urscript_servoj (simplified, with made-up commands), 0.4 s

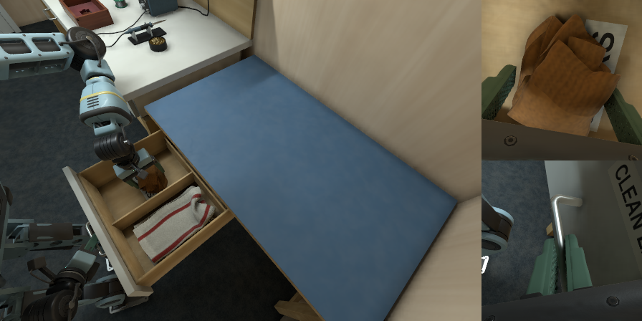R joints 32 48 -83 131 -1 -28 -34, 165 -11 720, 18 81 -55, 74 26 62, 10. L joints 93 41 -113 124 40 -71 21, 350 159 701, 19 -3 -98, -96 -23 -18, 93. Torso joints 409. Base. Camera 487 -290 1426, 24 47 -85, 93 -37 6
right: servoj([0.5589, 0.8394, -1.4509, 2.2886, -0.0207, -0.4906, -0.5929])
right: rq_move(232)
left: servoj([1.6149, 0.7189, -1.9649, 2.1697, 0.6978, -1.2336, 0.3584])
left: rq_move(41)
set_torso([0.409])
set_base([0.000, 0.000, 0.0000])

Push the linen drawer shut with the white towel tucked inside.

right: servoj([0.5443, 0.8419, -1.4491, 2.2913, -0.0270, -0.4822, -0.5861])
right: rq_move(254)
left: servoj([1.7278, 0.7824, -1.8785, 2.3354, 0.8862, -1.3561, 0.3555])
left: rq_move(30)
set_base([0.000, 0.000, 0.0002])
